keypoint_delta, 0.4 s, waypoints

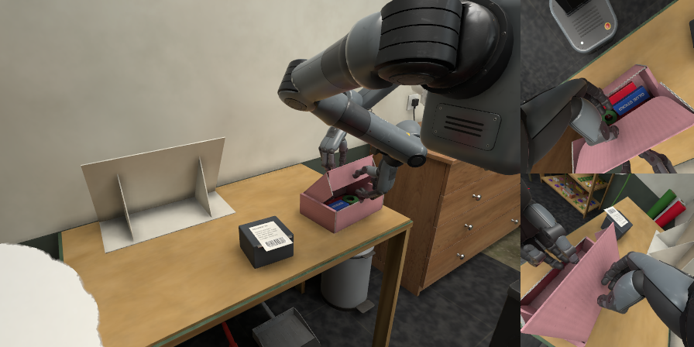R 247 437 1001, 21 97 8, -78 22 -59, 20, tips 17 28 124, 25 65 124, 6 65 124, -13 40 66. L 297 459 910, -53 46 72, -27 -89 37, 33, tips 17 -20 123, 26 -69 125, 6 -69 125, -13 -40 66. Base. Camera 592, -1 41 91, 100 3 0

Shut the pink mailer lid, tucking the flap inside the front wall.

R509516489505498503498500498t500499500i500504501r500500499 L500511499504522495513524483t500501501i500500500m500500500r500500499 B500500500
